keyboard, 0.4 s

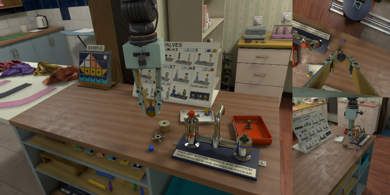R -22 396 690, 1 100 -1, -97 1 24, 32. Camera 1399, -5 46 89, 99 10 0

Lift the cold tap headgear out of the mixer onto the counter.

> a46 f73 w24 e11 x10
